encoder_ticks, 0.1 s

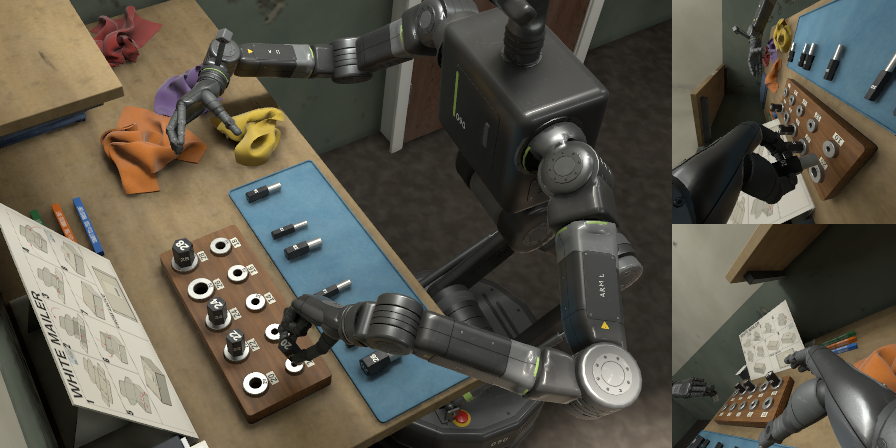R joints 24 41 -1 87 -65 61 -172, 521 -256 147, -5 97 -23, 99 9 14, 96, tips 15 -12 123, 21 106 124, 4 106 125, -13 107 122, -28 104 102. L joints 55 64 -45 108 91 -51 -68, 528 246 134, 62 -2 -79, -4 100 -5, 20, tips 16 -29 124, 24 -63 125, 7 -64 125, -10 -42 56, -22 -41 51. Torso joints 241. Base. Camera 753 881 1227, -27 -59 -76, -92 38 3
2326,2519,2033,3040,1309,2739,87,96,15,-12,123,21,106,124,4,106,125,-13,107,122,-28,104,102,2676,2778,1542,3278,3089,1464,1276,20,16,-29,124,24,-63,125,7,-64,125,-10,-42,56,-22,-41,51,241,0,0,2048

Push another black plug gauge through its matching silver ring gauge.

2325,2519,2033,3039,1309,2739,87,96,15,-12,123,21,106,124,4,106,125,-13,107,122,-28,104,102,2633,2757,1530,3295,2949,1588,1260,5,18,-55,114,22,-50,120,6,-51,120,-11,-43,56,-21,-41,51,241,0,0,2048
